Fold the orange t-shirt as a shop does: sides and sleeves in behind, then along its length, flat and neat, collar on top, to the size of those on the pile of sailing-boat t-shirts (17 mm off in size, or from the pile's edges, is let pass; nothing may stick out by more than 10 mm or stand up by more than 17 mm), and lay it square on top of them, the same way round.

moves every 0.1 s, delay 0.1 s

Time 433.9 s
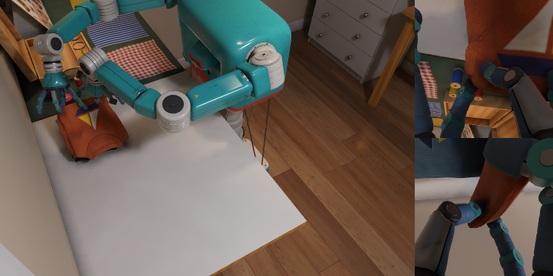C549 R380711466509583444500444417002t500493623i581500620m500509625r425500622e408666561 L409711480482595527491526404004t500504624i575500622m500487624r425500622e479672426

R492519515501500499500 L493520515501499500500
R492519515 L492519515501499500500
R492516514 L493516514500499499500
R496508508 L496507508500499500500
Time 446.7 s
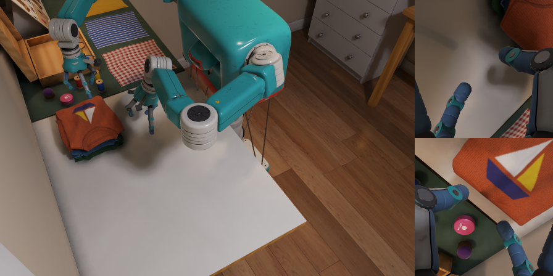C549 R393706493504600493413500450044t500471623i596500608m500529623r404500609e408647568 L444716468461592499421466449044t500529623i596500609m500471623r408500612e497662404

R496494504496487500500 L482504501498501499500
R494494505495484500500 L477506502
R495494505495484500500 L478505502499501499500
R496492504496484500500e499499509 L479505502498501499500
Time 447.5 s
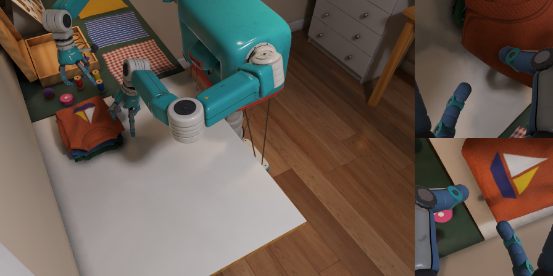C549 R389702496509598483442491419044t500471623i596500608m500529623r404500609e407648574 L427722469464593495419466453044t500529623i596500609m500471623r408500612e489665412

R500497501499497500500 L494507500
L498509500
L498509500
L497508500
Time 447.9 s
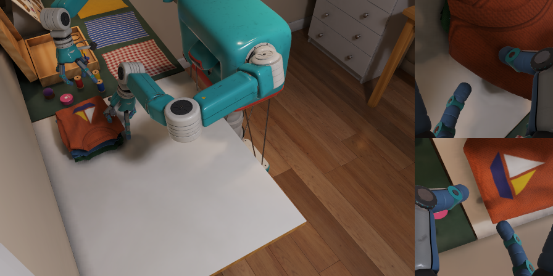C549 R389701496510598482446490416044t500471623i596500608m500529623r404500609e406649575 L424726468464593495418466453044t500529623i596500609m500471623r408500612e487667415

L498507500
L499504500
L500501501
hold
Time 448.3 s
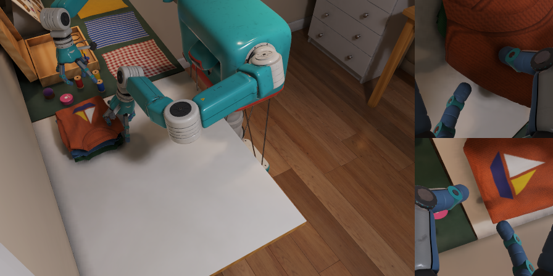C549 R388701496510598482446490416044t500471623i596500608m500529623r404500609e406649575 L423728468464593495418466453044t500529623i596500609m500471623r408500612e486669415

hold
L500498500
L499497499501500499500t500496499i499500500m500506499r497500497
L499497499501500498500t500497500i500500499m500503500r496500496
L499497499501500498500t500497499i500500499m500504499
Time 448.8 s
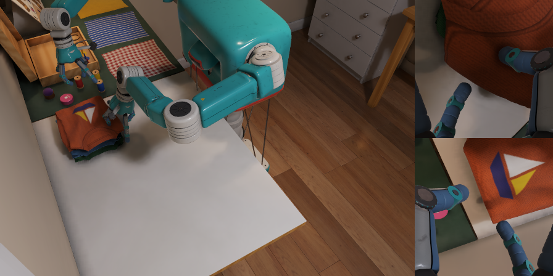C549 R389701496510598482446490416044t500471623i596500608m500529623r404500609e406649575 L422728468465593495418467453043t500528623i596500609m500472623r408500612e486669415

L499497499501500498500t500494498i498500502m500508497r498500498
L499497499502500497500t500496500i501500499m500504500r496500496
L498497499502500496500m500502501
L498497499502500496500t500499502m500501502
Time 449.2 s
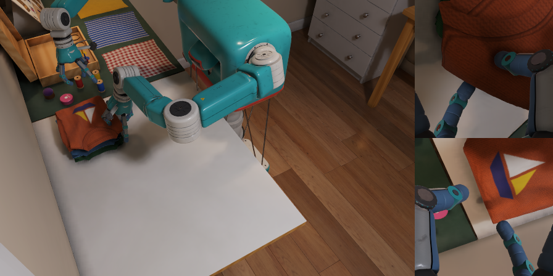C549 R389701496510598482446490416044t500471623i596500608m500529623r404500609e406649575 L422728468468595497417471452030t500522622i595500610m500479621r409500613e486669416

L498497499502500497500t500497501m500503501
L499497499502500497500t500498499i501500500m500503499
L499497499502500496500t500494497i499500501m500509496r498500498
L498497499501500497500t500492497i496500504m500512495r501500501
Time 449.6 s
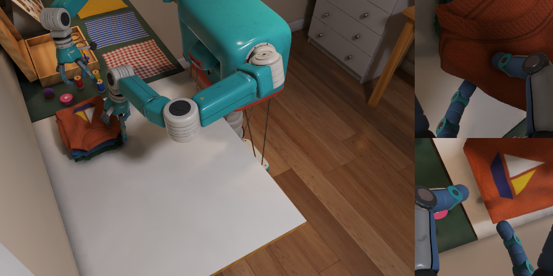C549 R389701496510598482446490416044t500471623i596500608m500529623r404500609e406649575 L421727467474596500416477452026t500520623i596500608m500480623r408500612e485669416

L498498500501500498500i495500504r504500503
L499498500501500498500i495500504m500506498r504500503
L500498499501500498500t500497499i495500504m500504499r504500503
L500498499i495500504r504500503
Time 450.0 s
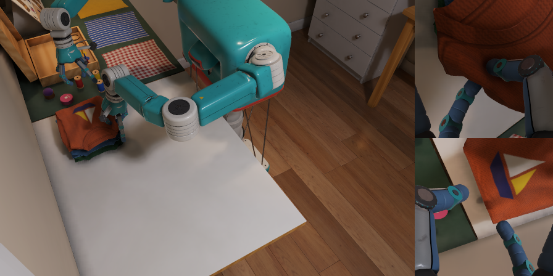C549 R389701496510598482446490416044t500471623i596500608m500529623r404500609e406649575 L420727467478597502415481451009t500512620i592500612m500491619r412500615e485669417

Li494500504
Lt500498500i494500504m500503500
Li494500504
Lt500497499i494500503m500503499
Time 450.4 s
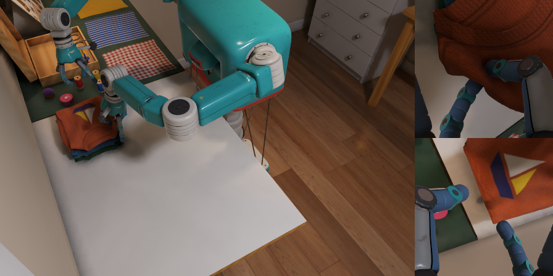C549 R388701496510598482446490416044t500471623i596500608m500529623r404500609e406649575 L420727466478598503415482451006t500511620i587500616m500492619r415500617e485669417

Lt500497499i494500503m500503498
Lt500496499i494500503m500504498
Li495500503m500503499
hold
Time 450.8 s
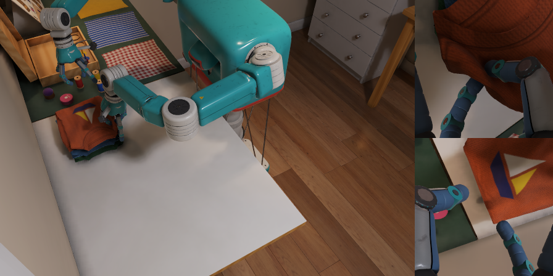C549 R388701496510598482446490416044t500471623i596500608m500529623r404500609e406649575 L420727466478598503415482451004t500510620i579500620m500493619r415500618e485669417

L500499501497500505500m500504498
L501499501494500510500m500504499
L501499500493500512500t500498499m500502499
L501499500494500512500t500499500i501500499m500501500r499500499
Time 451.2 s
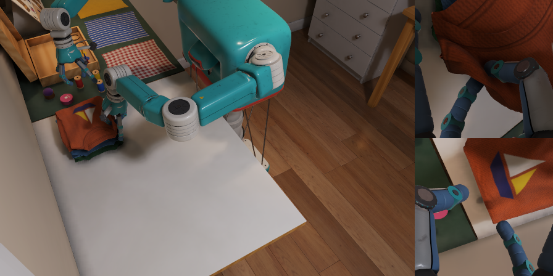C549 R388701496510598482446490416044t500471623i596500608m500529623r404500609e406649575 L419727467472596498416474452004t500510621i576500622m500493620r415500618e485669417

L501500500494500513500i504500498m500499500r498500498
L501500501494500513500t500500501i507500496m500498501r496500497e502497497
L501500501493500512500t500501501i508500495m500498502r494500496
L501499500493500512500i508500495m500498502r492500494
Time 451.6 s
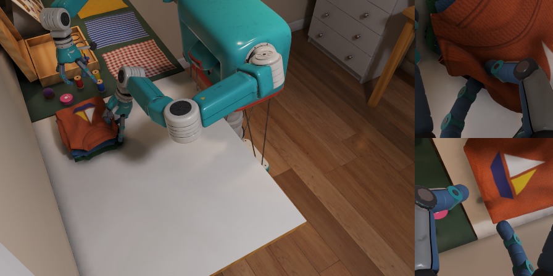C549 R389701496510598482446490416044t500471623i596500608m500529623r404500609e406649575 L419727466454588490423455455005t500510622i579500620m500492620r417500619e486668415

L501499500494500512500i508500495
L501500500494500512500i507500496r494500495
L501500501493500513500i506500496m500499501
L501500501493499513500r494500495
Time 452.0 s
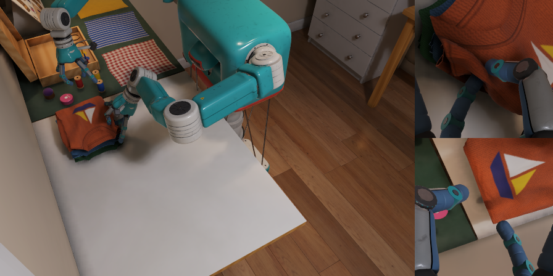C549 R389701496510598482446490416044t500471623i596500608m500529623r404500609e406649575 L419727466441579483431440460007t500511622i587500616m500491622r412500615e486669415

L501500501494499512500i503500498
L501501500494500511500
L500500500496500507500i502500499m500498501
Li502500499r496500497
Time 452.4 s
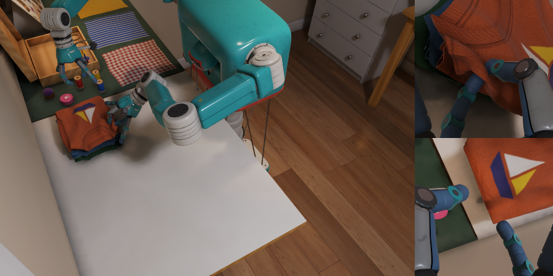C549 R389701496510598482446490416044t500471623i596500608m500529623r404500609e406649575 L419727466427563475445423467007t500511622i593500612m500491622r409500613e486673416

hold
L501499500
hold
L501497500t500501501i501500499m500497501r498500498
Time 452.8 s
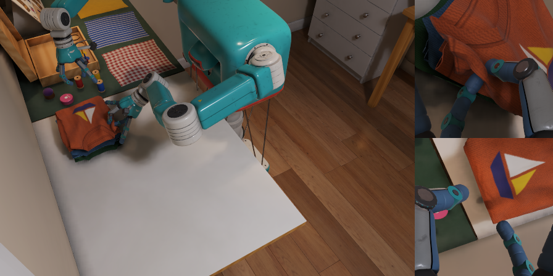C549 R389701496510598482446490416044t500471623i596500608m500529623r404500609e406649575 L419727466425561474447422468007t500511622i594500611m500491622r406500611e485673417

L502495500t500504501i502500498m500495501
L502494500t500505500m500494501r498500498
L502494501t500504500m500494501r497500497
L503495502501500498500t500503500m500495501
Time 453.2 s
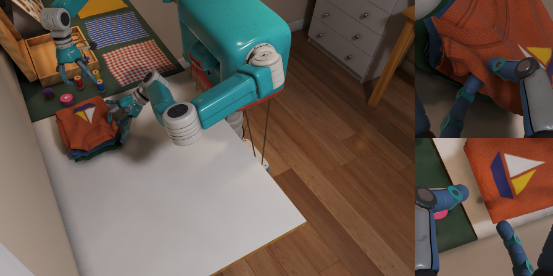C549 R389701496510598482446490416044t500471623i596500608m500529623r404500609e406649575 L419726466425561474447422468014t500514623i595500609m500487622r406500611e486673416

L504496502502500496500t500503500m500496500
L505497502503500495500m500497500r498500498
L505498503503500495500t500503500m500497500
L505498503503500494500
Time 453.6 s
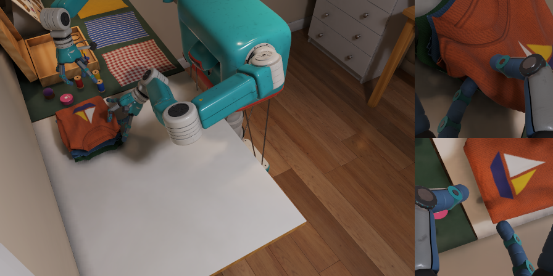C549 R389701496510598482446490416044t500471623i596500608m500529623r404500609e406649575 L420725467428565475444424466021t500517623i596500608m500483623r406500611e486672416

L505499502504500493500t500503500m500497500e501494499
L505500502504500492500r498500498e501493498
L504500503504501492500m500498500
L503501503503500494500
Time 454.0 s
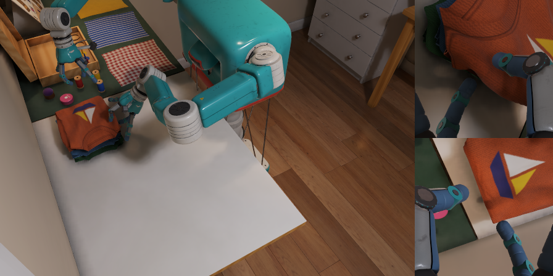C549 R388701496510598482446490416044t500471623i596500608m500529623r404500609e406649575 L423725468436574480436433462028t500521623i596500608m500480623r407500611e486669415

L501502501r498500498
L501504501500500499500
L501504501r496500496
L502503502
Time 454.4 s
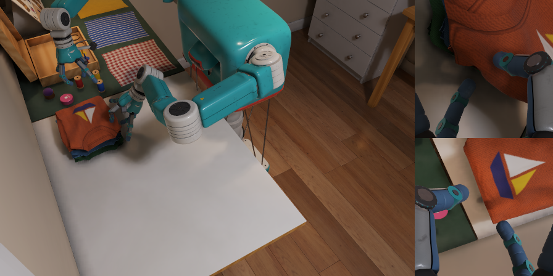C549 R389701496510598482446490416044t500471623i596500608m500529623r404500609e406649575 L423727468440578482432438460030t500521623i596500608m500478623r408500613e486670415

L503502502501500500500
L503502501
L502502501
hold
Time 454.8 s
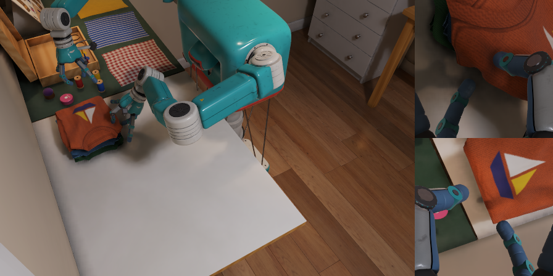C549 R389701496510598482446490416044t500471623i596500608m500529623r404500609e406649575 L424729469440578482432439460030t500521623i596500608m500478623r408500612e486671415

L501499501
hold
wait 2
L501499500501500498500
L501499500502500496500
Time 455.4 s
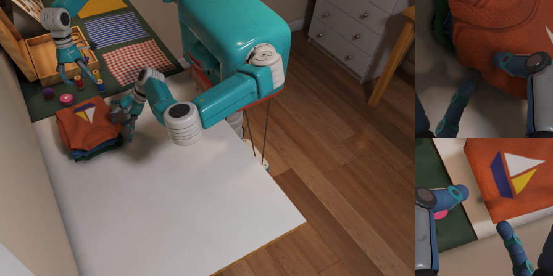C549 R388701496510598482446490416044t500471623i596500608m500529623r404500609e406649575 L424729469440578482432439460030t500521623i596500608m500478623r408500612e486671415

L499499500502500495500
L498498499502500495500
L498497499503500495500
L497496498503500495500
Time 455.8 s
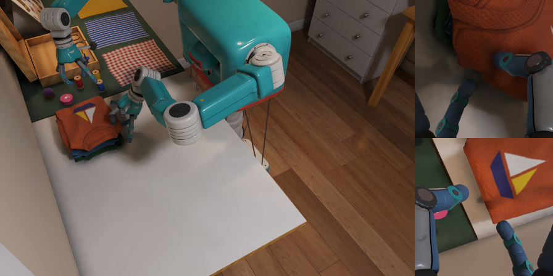C549 R388701496510598482446490416044t500471623i596500608m500529623r404500609e406649575 L424730469446583485428445458030t500521623i596500608m500478623r408500612e486671415

L497497499503500494500
L497497499503500494500
L498497499503500494500
L498497499503500494500
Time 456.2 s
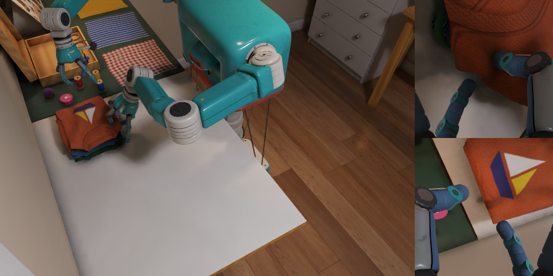C549 R388701496510598482446490416044t500471623i596500608m500529623r404500609e406649575 L423729468453588489424453456030t500521623i596500608m500478623r408500612e486670415

L498497499503500494500
L498497499503501495500
Le500496500
hold
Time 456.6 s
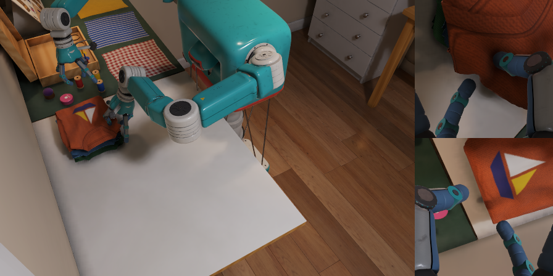C549 R388701496510598482446490416044t500471623i596500608m500529623r404500609e406649575 L422728468460591492420461454030t500521623i596500608m500478623r408500612e486669415

hold
hold
L500497500501499499500
L500494500501500498500
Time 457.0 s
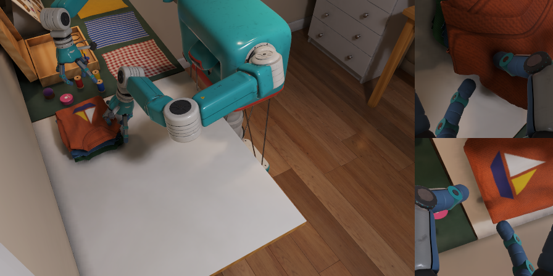C549 R388701496510598482446490416044t500471623i596500608m500529623r404500609e406649575 L421728468461592493419463454030t500521623i596500608m500478623r408500612e486668415

L500493500501500498500
L500492500501500498500
L500487501501500497500
L499482503502500496500
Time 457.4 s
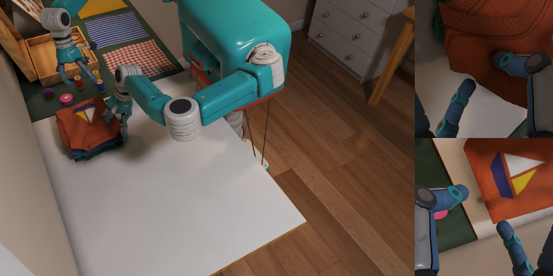C549 R389701496510598482446490416044t500471623i596500608m500529623r404500609e406649575 L421726467464593495419466453030t500521623i596500608m500478623r408500612e486667415

L499480504502500496500
L500481503502500496500
L500487502
hold
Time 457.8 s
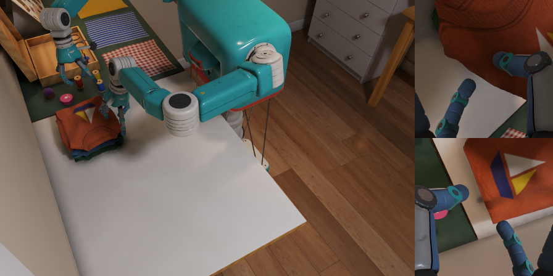C549 R388701496510598482446490416044t500471623i596500608m500529623r404500609e406649575 L421719469469595498417472452030t500521623i596500608m500478623r408500612e485663417

hold
hold
L494491488500496501500t500505500m500495500
L487484476501492501500
L484480471501490501500t500510500m500490500
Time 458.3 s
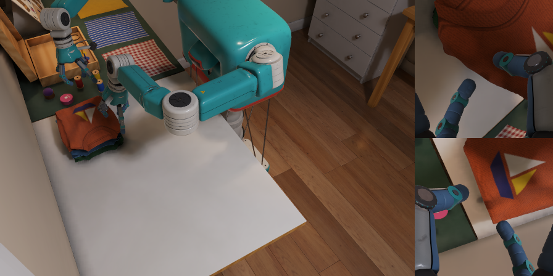C549 R388701496510598482446490416044t500471623i596500608m500529623r404500609e406649575 L420717468470595498417473452030t500521623i596500608m500478623r408500612e485662416

L484480471501490501500t500503500m500496500
L485481471501490501500t500510500m500490500
L485482471501490501500t500503500m500496500
L481487470501490502500t500510500m500490500
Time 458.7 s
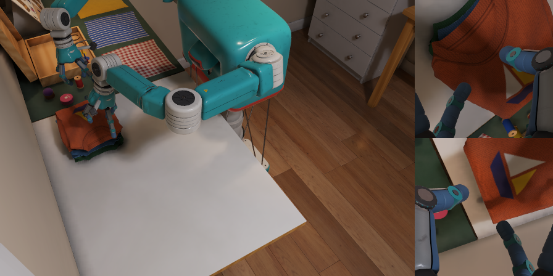C549 R388701496510598482446490416044t500471623i596500608m500529623r404500609e406649575 L412709454469595495426473438047t500530623i596500608m500470623r408500612e487659415

L478492469500490503500t500503500m500496500
L477495468500490503500t500509500m500491500
L476495468500490504500t500503500m500496500
L476495468501490504500t500509500m500491500
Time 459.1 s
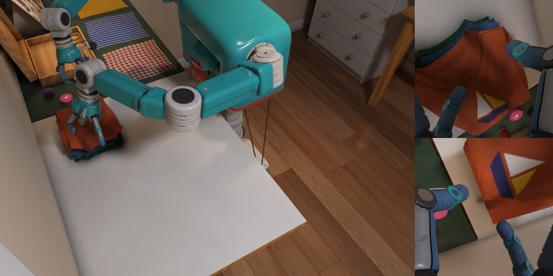C549 R388701496510598482446490416044t500471623i596500608m500529623r404500609e406649575 L403705440467594491438471427062t500538623i596500608m500462623r408500612e486658416

L478495471501491503500
L487496482500494502500
L496498495
hold
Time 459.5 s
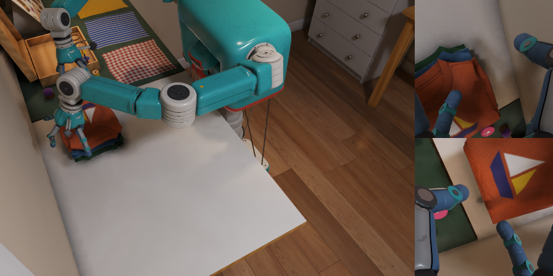C549 R388701496510598482446490416044t500471623i596500608m500529623r404500609e406649575 L394703428465593488448470420078t500546623i596500608m500455623r408500612e483658420

hold
hold
L503502509501504498500t500503500m500496500
L505505519501507496500t500504500
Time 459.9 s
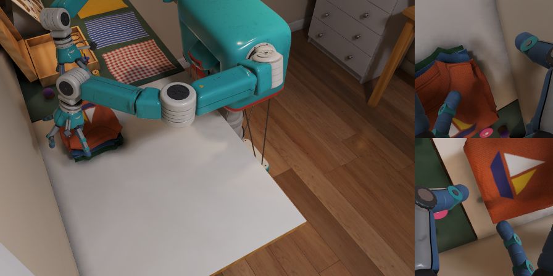C549 R388701496510598482446490416044t500471623i596500608m500529623r404500609e406649575 L394704429464593487448469420080t500547623i596500608m500454623r408500612e483658420

L506507523501508495500t500506500m500494500
L506507523502508495500t500503500m500496500
L506507522502508495500t500505500m500494500
L505507523502509495500t500503500m500496500
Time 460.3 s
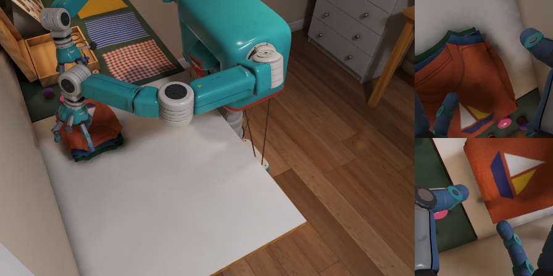C549 R388701496510598482446490416044t500471623i596500608m500529623r404500609e406649575 L396707438470595494437476426090t500552623i596500608m500448623r408500612e482660422

L505507523502509495500t500506500m500494500
L506507522502508495500t500503500m500497500
L505507519502507496500t500505500m500495500
L504508517502507496500t500502500m500497500
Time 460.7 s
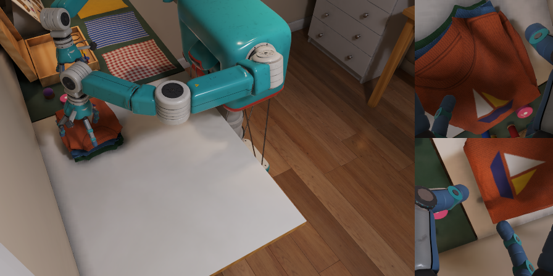C549 R388701496510598482446490416044t500471623i596500608m500529623r404500609e406649575 L398711448477597500427483434101t500557623i596500608m500443624r408500612e479662425

L504509516502506495500t500504500m500496500
L504509516503506495500
L504509516503506495500t500504500m500496500
L504509516503506495500t500503500
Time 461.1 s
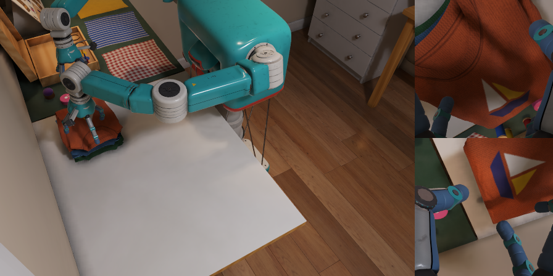C549 R388701496510598482446490416044t500471623i596500608m500529623r404500609e406649575 L400716455484599505420490441108t500561623i596500608m500439624r408500612e477664429

L504509516502506495500t500503500m500496500r498500498
L504509515502506495500
L503509510501504497500
L501508504r498500498
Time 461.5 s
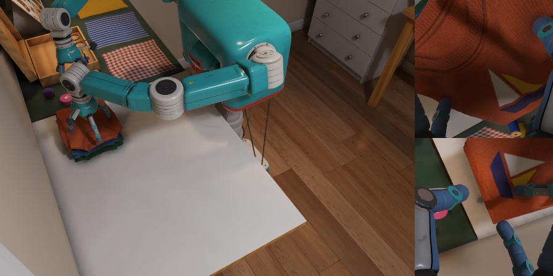C549 R388701496510598482446490416044t500471623i596500608m500529623r404500609e406649575 L401720461493599510414499448116t500565623i596500608m500435624r409500613e475667435

L501507501
L500507501
L500507501
L500507501
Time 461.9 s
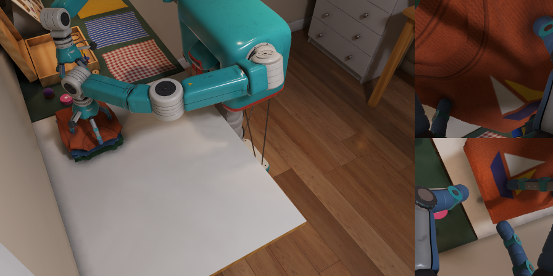C549 R389701496510598482446490416044t500471623i596500608m500529623r404500609e406649575 L401724462493599509414498449117t500565623i596500608m500435624r410500614e474669436

L500504499
L499501498500501500500
L498499498
L498498499
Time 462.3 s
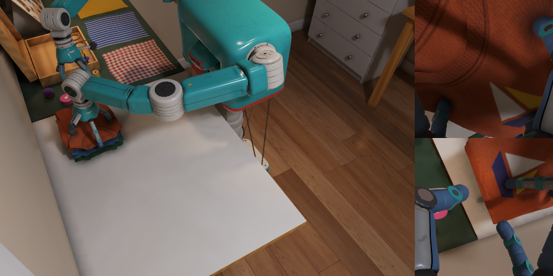C549 R389701496510598482446490416044t500471623i596500608m500529623r404500609e406649575 L401726461493599510414499449117t500565623i596500608m500434624r410500614e474670437

L498498499500501500500m500501500
L498499498
L498499498m500502500
L498499498500501500500m500502499
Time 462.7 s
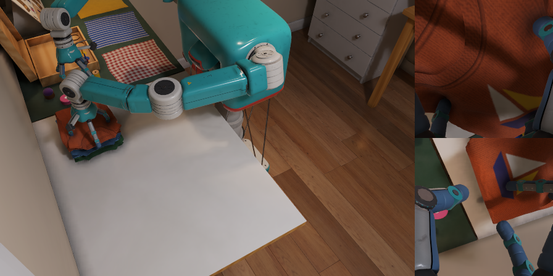C549 R389701496510598482446490416044t500471623i596500608m500529623r404500609e406649575 L399726461493599510413499450117t500564623i596500608m500434623r410500614e474670438

L498499498
L498499498
L498498498500501501500m500501500
L498498499
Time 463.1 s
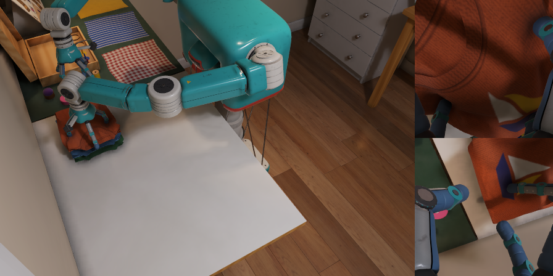C549 R389701496510598482446490416044t500471623i596500608m500529623r404500609e406649575 L398726460493599510413499451115t500564623i596500608m500436622r410500614e473670440

L499499499t500501500
L500499500m500501501
Lt500501499
hold
Lm500501501
hold
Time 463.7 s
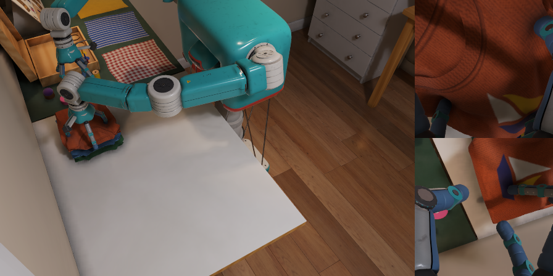C549 R389701496510598482446490416044t500471623i596500608m500529623r404500609e406649575 L398726459493599510412498452117t500565622i596500608m500435623r410500614e473670441

hold
L500499500t500500501
L499499499
L498498499
L498498499500501500500
hold
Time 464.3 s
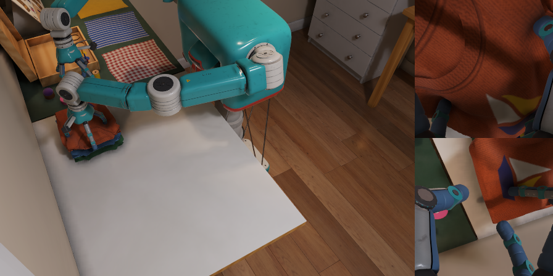C549 R389701496510598482446490416044t500471623i596500608m500529623r404500609e406649575 L397726459493599510412498452117t500565623i596500608m500435623r410500614e472670442

L499499500
hold
L500498500
L501496500m500502500
